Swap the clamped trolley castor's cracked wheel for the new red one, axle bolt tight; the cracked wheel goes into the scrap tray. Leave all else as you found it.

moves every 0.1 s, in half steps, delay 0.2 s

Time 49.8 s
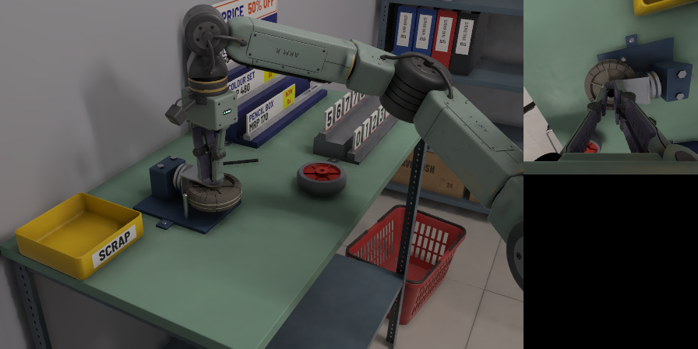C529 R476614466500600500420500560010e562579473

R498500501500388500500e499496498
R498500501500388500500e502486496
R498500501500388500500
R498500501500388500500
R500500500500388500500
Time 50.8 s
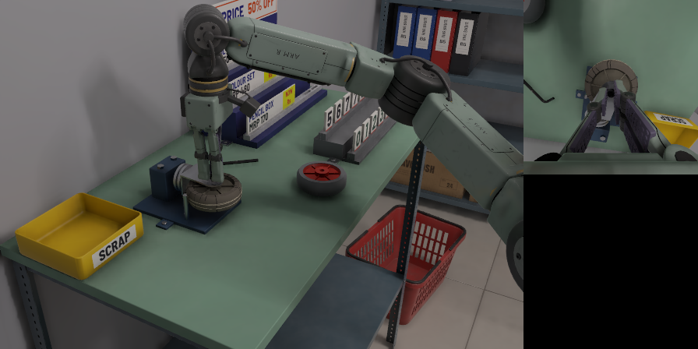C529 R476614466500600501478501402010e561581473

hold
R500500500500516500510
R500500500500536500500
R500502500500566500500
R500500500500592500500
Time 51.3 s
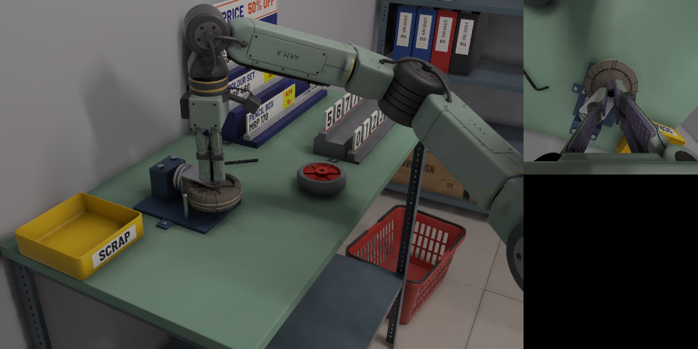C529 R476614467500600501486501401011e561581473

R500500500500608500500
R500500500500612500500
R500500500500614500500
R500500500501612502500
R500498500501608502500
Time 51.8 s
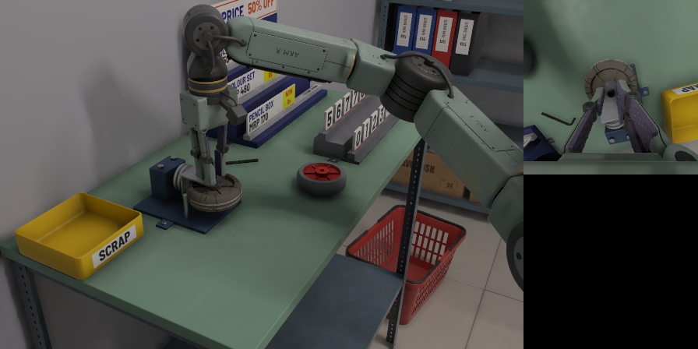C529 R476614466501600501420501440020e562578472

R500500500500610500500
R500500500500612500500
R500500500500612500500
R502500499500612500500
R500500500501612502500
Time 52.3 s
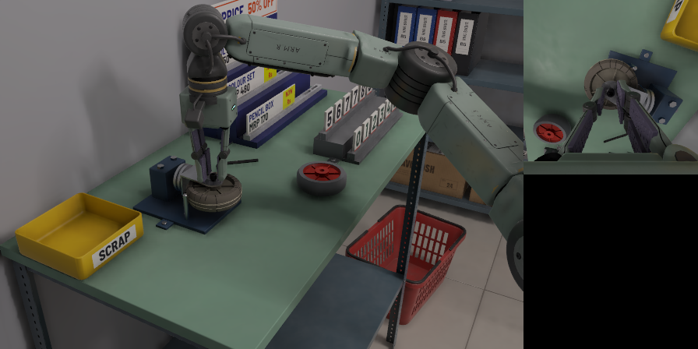C529 R476614466501600500406501534020e563574471

R500500500501610502500
R500498500500610500500
R500500500500612500500e502492496
R499500498500610500500
R500500500500610500500e502496499
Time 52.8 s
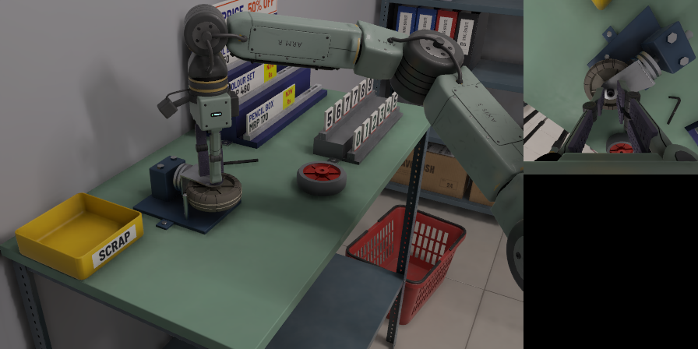C529 R476614466501600500476500597020e564569470

R500498500501610502500e500504504
R500500500501612502500
R500502500500610500500e501504502
R500500500500612500500e498504501
R500500500500612500500
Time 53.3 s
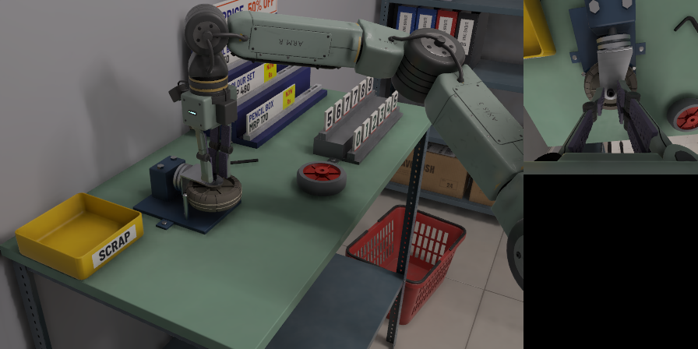C529 R476614466500600500568500574020e565568470

R500500500500610500500e502496499
R500500500500610500500e501504502
R500502500500610500500
R500500500500602500500e498504501
R500498500500568500500
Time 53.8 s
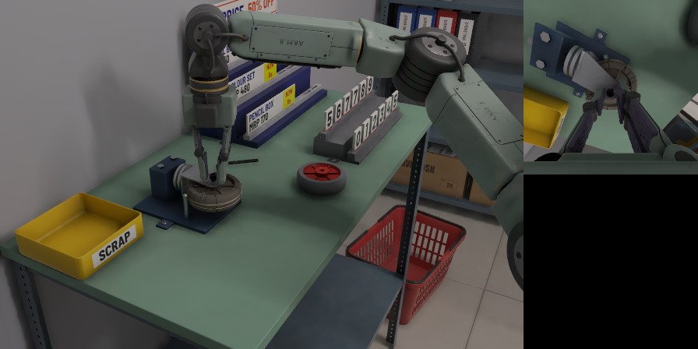C529 R476614466500600500599500484020e565568470

R500500500500526500487
R500500500500500500500
R500500500500492500500
R500500500500482500500e498510504
R502500499500470500500
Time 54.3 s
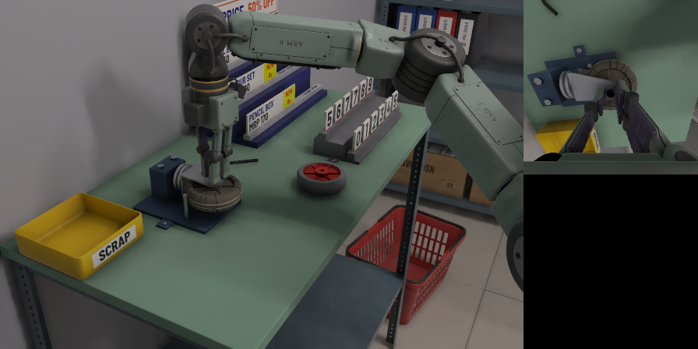C529 R476614466500600500580500440014e565569470

R502500499500438500500
R502500499500408500500
R502500499499390498492
R502498499499392498500
R502496499500416500500
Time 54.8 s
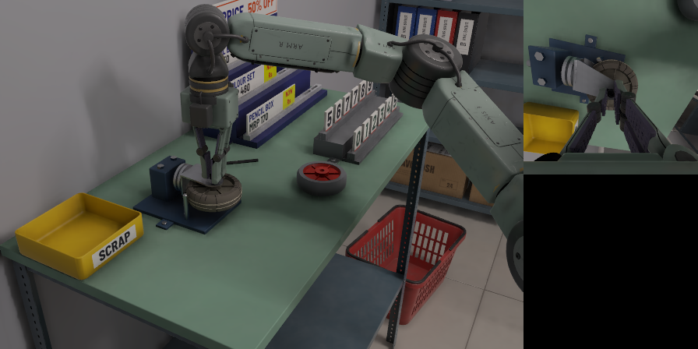C529 R475614466499600500598501478010e564572471

R502492499500438500500
R503492501500430500500
R503492501500410500500
R503492501500400500500
R501492502500396500500
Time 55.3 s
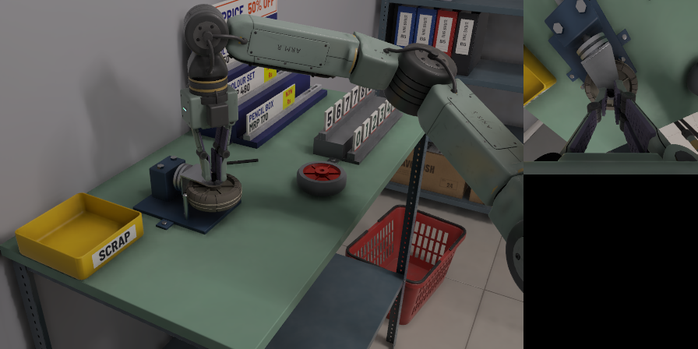C529 R475614466500600500586500551010e563575472

R501492502500396500500
R501492502500394500500e496496498
R501492502500396500500e501490497
R501496502500394500500
R500502500500396500500
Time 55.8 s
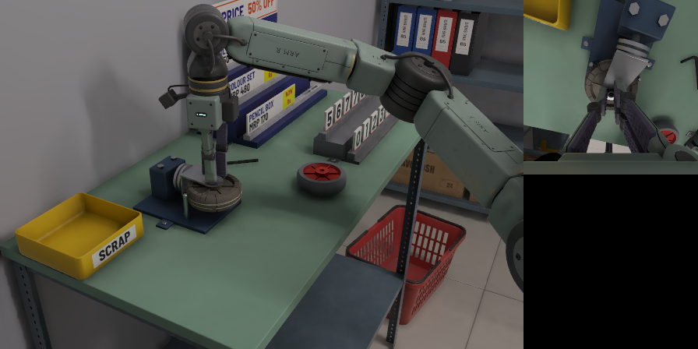C529 R476614466500600500513500599010e562578473

R500502500500398500500e500500500
R500498500500394500500e502488496
R500498500500402500500
R500500500500436500500
hold
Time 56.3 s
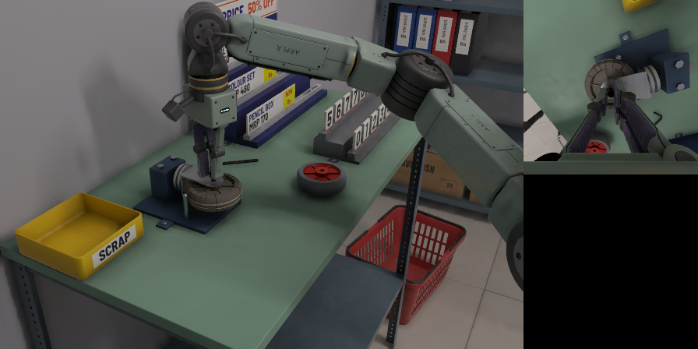C529 R476613466500600500428500570010e562577472

R500500500500496500500
hold
hold
R500492500
R500480500
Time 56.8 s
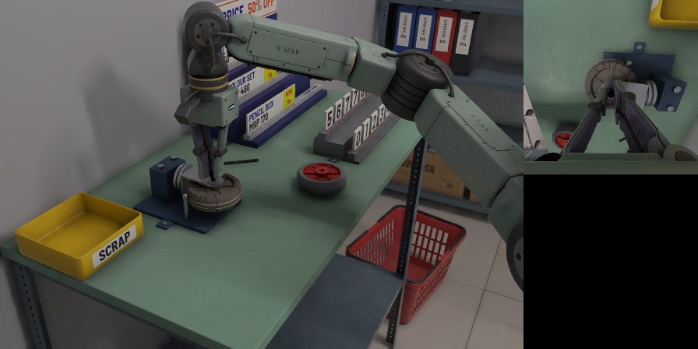C529 R476613466500600500412500547010e562578472

R500460500
R500446500
R499444498
R492452495
R467470485
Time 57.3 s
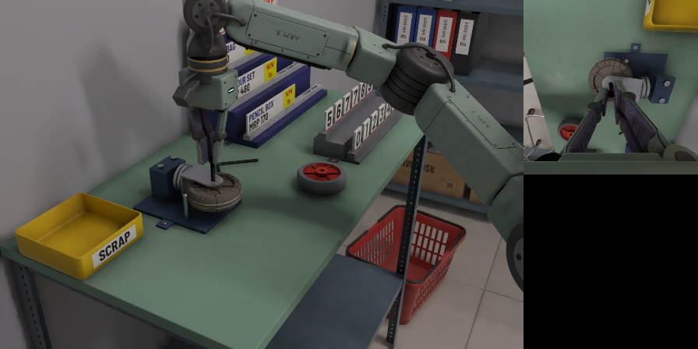C529 R476604466500600500412500547010e561574471

R440488471
R415504458
R404514451500500504500
R405526453498500515500
R411536459494500525500
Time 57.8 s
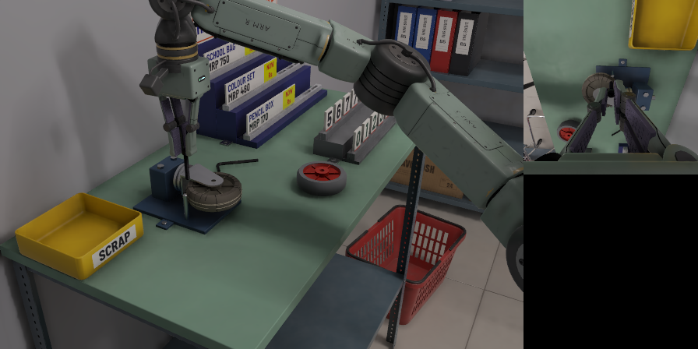C529 R460600459500600499412500547010e544571459

R432536469494500528500
R453528477494500525500
R477514489
R492504498497500507500
hold
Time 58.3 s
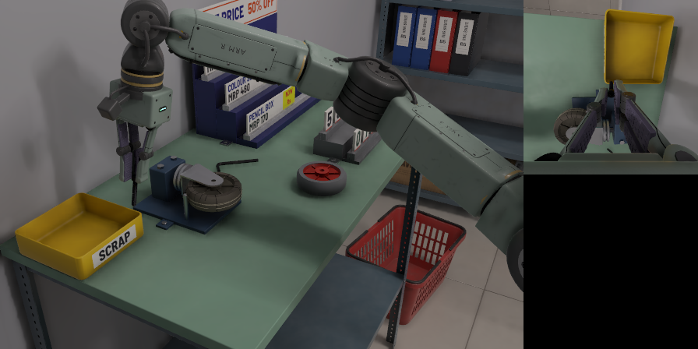C529 R445607451482598495413487547010e541577459

hold
R503508498501500502500
R505518497499500503500
R506534499499500503500
R506546499499500503500
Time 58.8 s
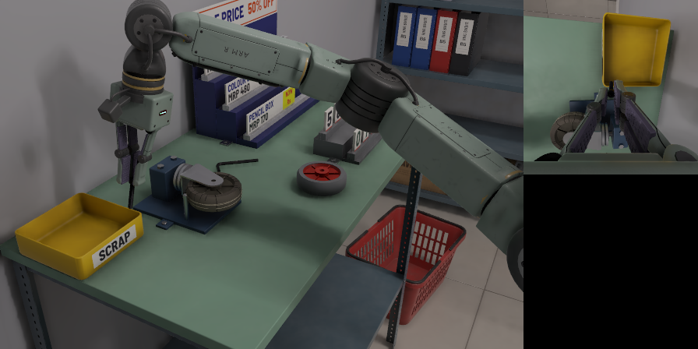C529 R445608451481598495413485547010e541577460

R503552498
R502548499
R500530500
R500518500
hold
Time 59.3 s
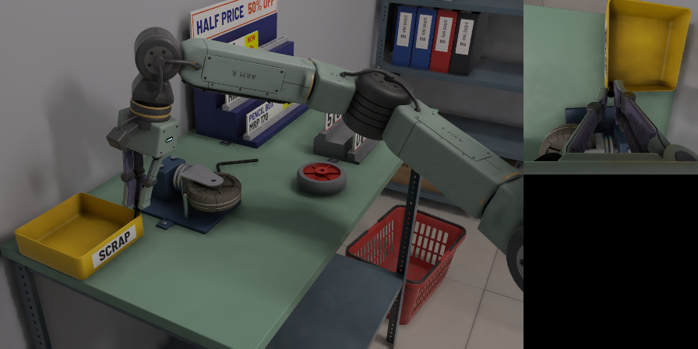C529 R446620451479598495413484547010e545583465

hold
hold
R500502500500500500510
hold
hold
hold
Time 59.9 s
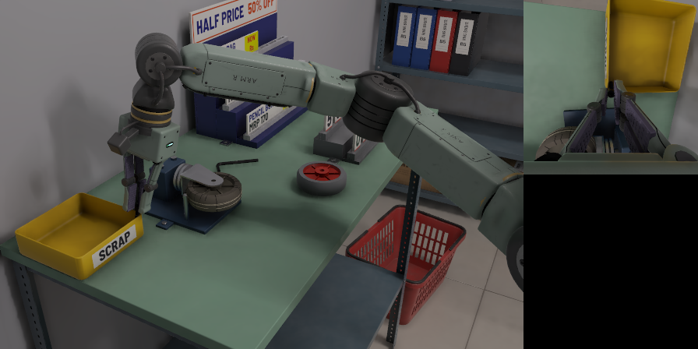C529 R446621451479598495413484547011e545584465

R500502500
hold
hold
R500492500
R502480499500502500500
R508468502499512503500
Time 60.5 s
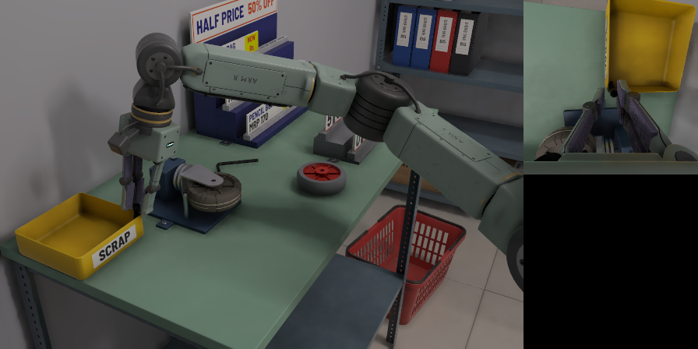C529 R446621451479598495413484547020e545584465

R520462506498526504540
R537470515497546507540
R551480518496562509540
R559490520494574513540
R565492521491578515540
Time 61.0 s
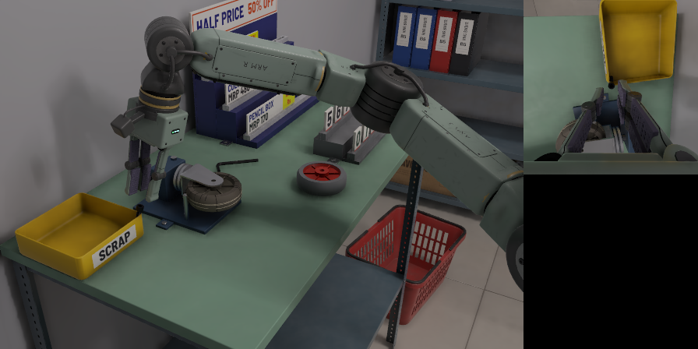C529 R450614452476597498424482562026e550580467

R565492521489578516540
R565492521488578519540
R562494520485576521540
R563494522484576524540
R562492520483574525540
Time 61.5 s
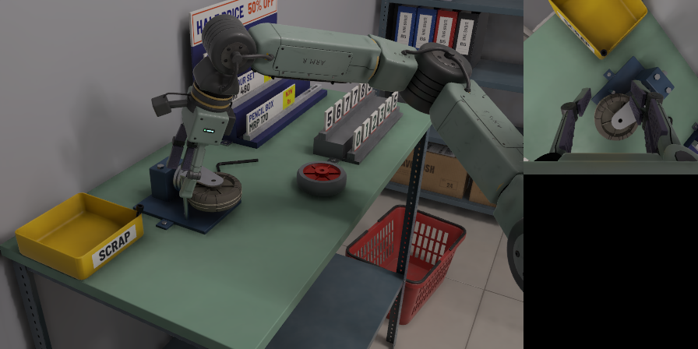C529 R468611458464592513489482598073e577574476

R557494516484566524534e571496508
R543496513487550517500
R528498511491534512500
R513500506494518506500
R504500502498506501500
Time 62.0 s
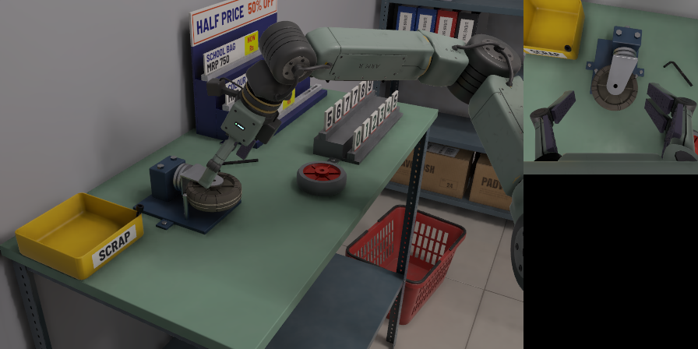C529 R481610462456587523542497591113e591573477

R500500500
hold
R500502500
R495512503
R490526506
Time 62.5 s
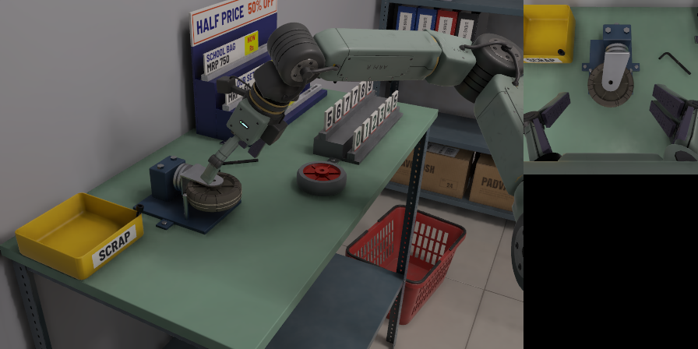C529 R482610462456586525549500587120e593573477

R480544510
R477556512
R477552512
R481542512
R486528508
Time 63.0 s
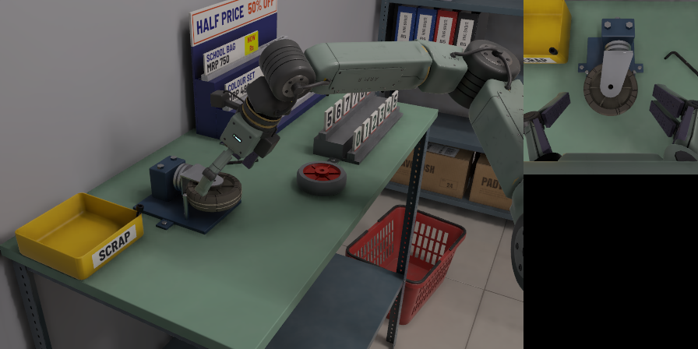C529 R479618464456586525549500587120e591576479

R491518505
R497508502
hold
hold
R500500500500500500468
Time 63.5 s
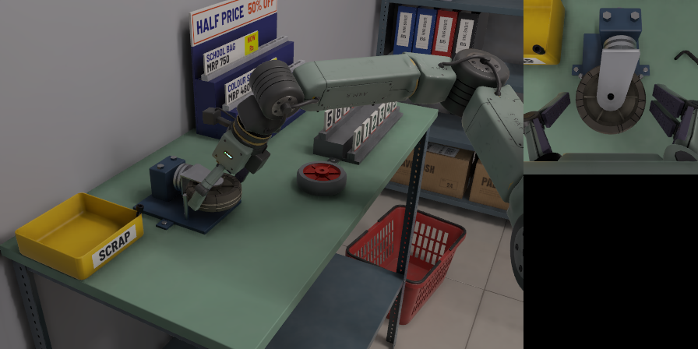C529 R476625466456586525549500587120e588580479

hold
hold
hold
hold
hold
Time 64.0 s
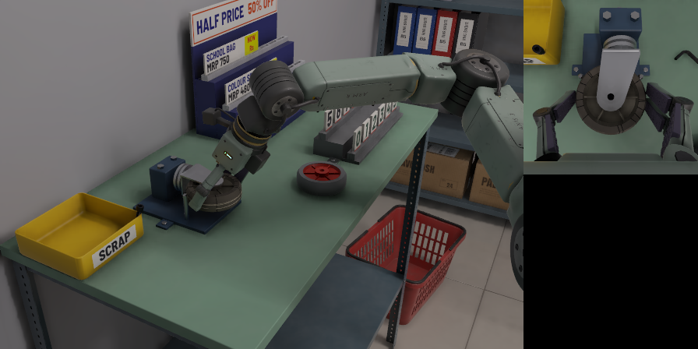C529 R476625466456586525549500587101e588580479

hold
hold
hold
hold
R505500497
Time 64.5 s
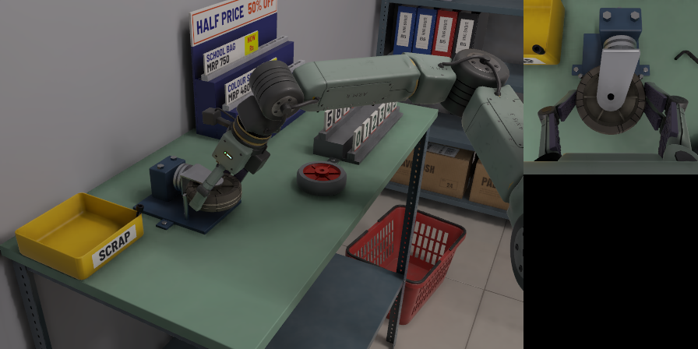C529 R476625466456586525549500587099e588580479

R514500492
R528500485
R538500479
R550500471
R559498466
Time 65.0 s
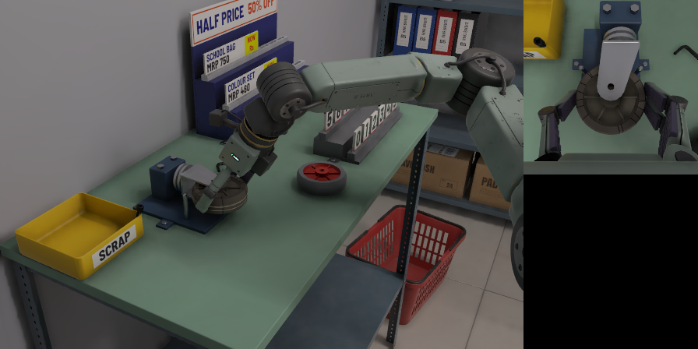C529 R480625464456586525549500587099e591579480

R561488465
R554474469
R531452478
R506432487
R471434492e464480494
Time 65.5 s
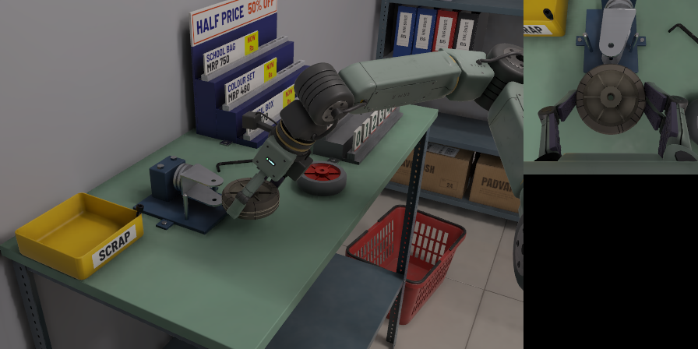C529 R494620456455586525549500587099e603576478

R441450492e427502503
R413472488e401506500
R397488486e395494490
R391496483e394490481
R389496484
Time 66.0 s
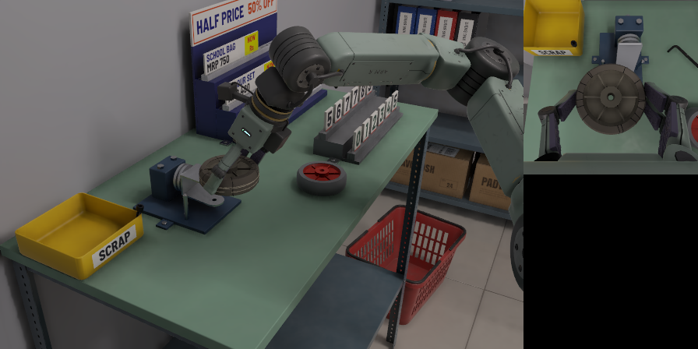C529 R481609453456587524549500587099e590574478

R390498486
R390498486
R389496484
R389496484
R392502485
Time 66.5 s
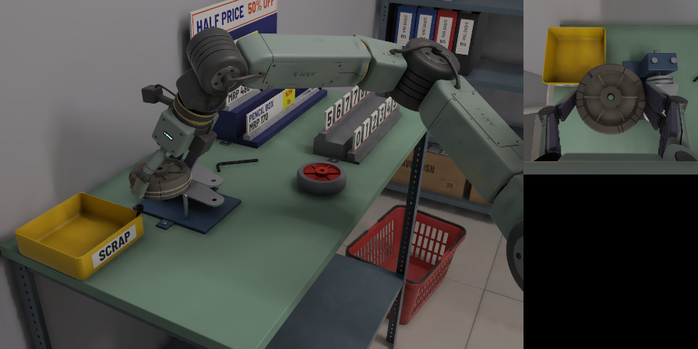C529 R453609449457587524549500587099e563573471

R397512486
R403524487
R413534488
R436536492
R460526496
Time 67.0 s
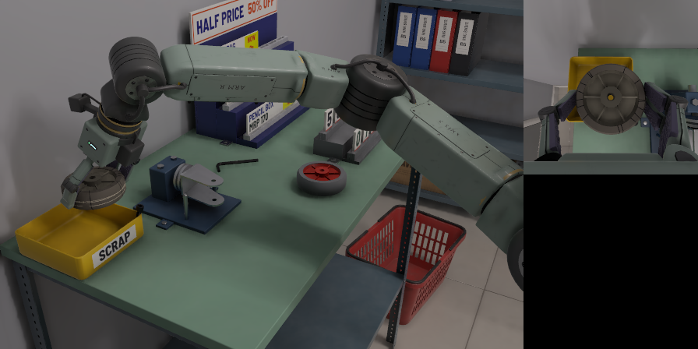C529 R427612445457587524549500587099e540576458

R481512500
hold
hold
hold
hold
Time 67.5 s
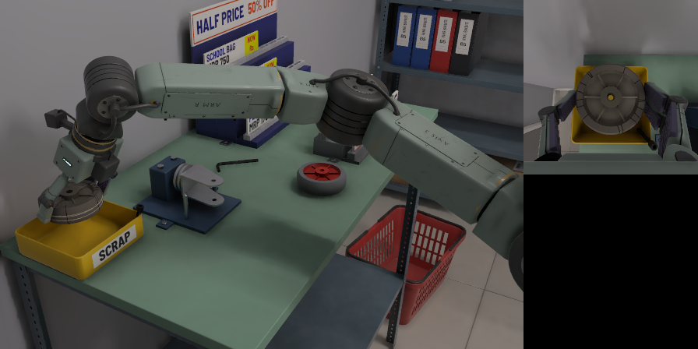C529 R419617445456586525549500587099e532579452

R500510500
R500524500
R499544498
R499556498
R500556500
R501548502
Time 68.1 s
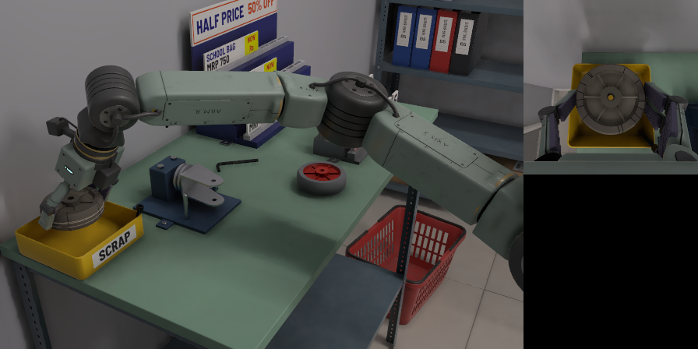C529 R419621445456586525549500587099e532581453

R502530499
R502516499
hold
hold
hold
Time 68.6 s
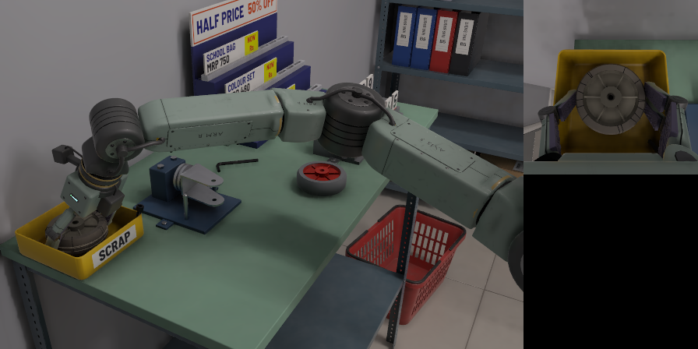C529 R419632445456586525549500587099e533586455

R500500500500500500510
R500500500500500500505
hold
hold
hold
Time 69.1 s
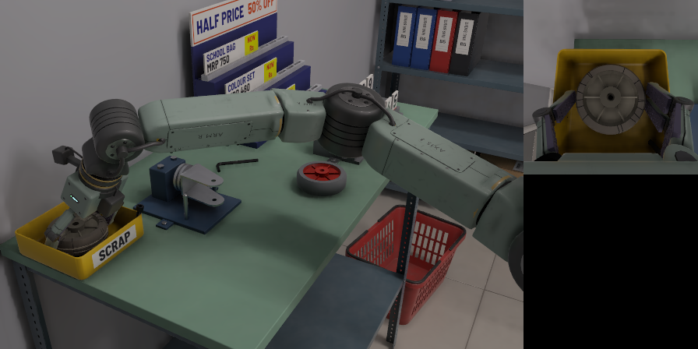C529 R419632445456586525549500587105e533586455

hold
R500490500
R500476500
R506456501
R509446504
R509460504e505500504
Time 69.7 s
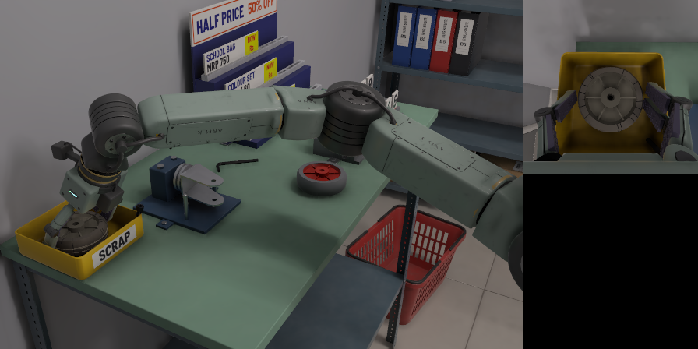C529 R419629445456586525549500587104e533585455

R504482502e496522505
R501500502500500500516e494534506
R517478508e511514514
R541448517
R565432528
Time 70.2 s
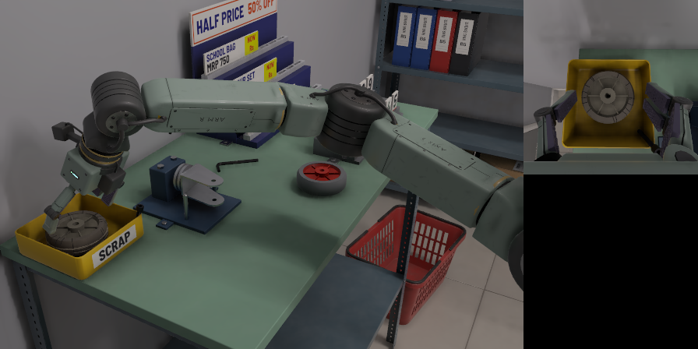C529 R421622445456586525549501587106e533586456

R579442533500502500500
R590464536499504498500
R594482538499504498500
R601494541499506498500
R601500541499506498500
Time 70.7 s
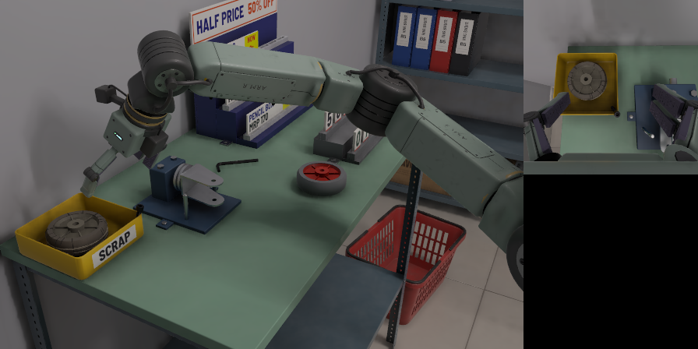C529 R439609453455586526551501586120e546582465

R603502542499506498500
R605504543499508498500
R605502543498508497500
R603502542498506497500
R603502542501506497500
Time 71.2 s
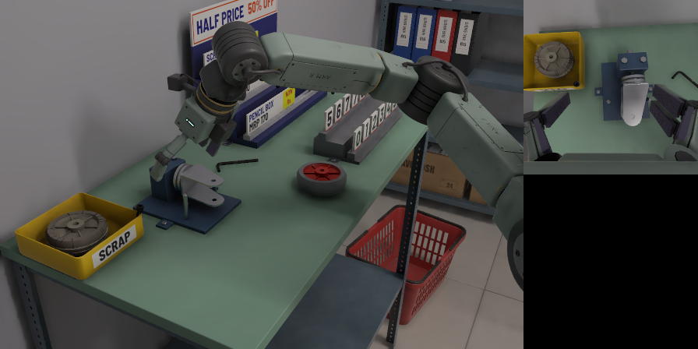C529 R465609463457586528556501583120e570582477

R602502540499506498500
R603502542498508497500e595522509
R602502543498508497500
R605504543499506498500
R603508542499506498500
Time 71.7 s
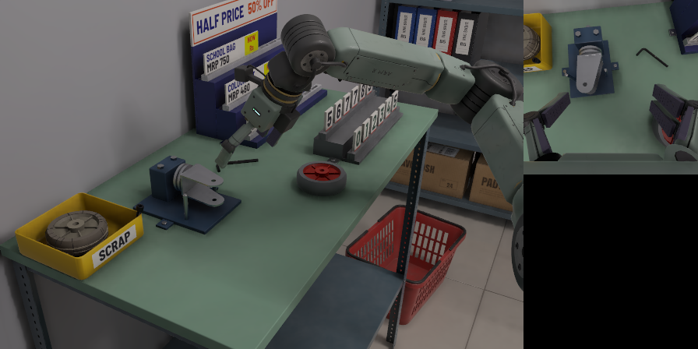C529 R492608474459586530560500580120e596585481

R601514541499506498500
R598520540499506498500
R594524538499504498500
R589524537499504498500
R569520528
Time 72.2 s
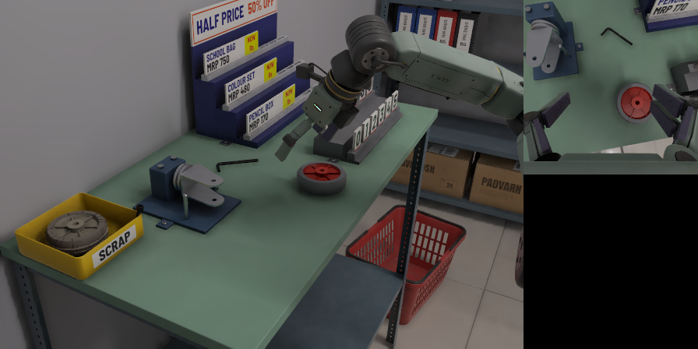C529 R518612485461586532564500577120e622593479

R547516518
R522508510
hold
R501500502
R500500500
